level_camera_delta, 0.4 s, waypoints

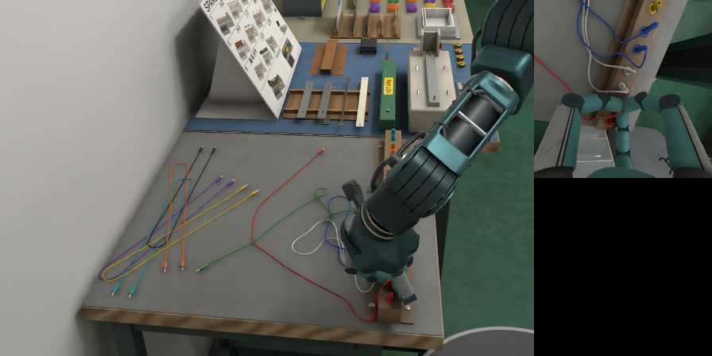R 150 643 710, 28 92 29, 94 -20 -28, 1, tips 0 -9 135, 6 3 136, -9 5 135. Base. Camera 677, -3 54 84, 100 6 0

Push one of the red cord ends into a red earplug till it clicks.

R498476499487500513499t500513490i484490484m518490485 B500500500
